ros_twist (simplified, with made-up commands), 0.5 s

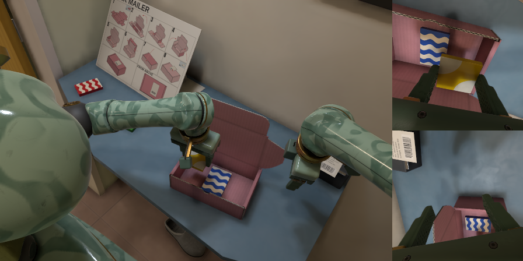R 536 -188 173, 25 10 -96, -94 -22 -26, 75. L 479 46 115, 19 2 -98, -11 99 0, 57. Base. Camera 49 -194 761, 58 34 -74, 53 -85 3

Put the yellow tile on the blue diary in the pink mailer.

right_twist: {linear: {x: 0.000, y: 0.000, z: 0.000}, angular: {x: 0.00, y: 0.00, z: 0.00}}
right_gripper: {position: 0.075}
left_twist: {linear: {x: 0.036, y: -0.100, z: -0.047}, angular: {x: 0.00, y: 0.00, z: 0.01}}
left_gripper: {position: 0.051}
cmd_vel: {linear: {x: 0.000, y: 0.000}, angular: {z: 0.000}}
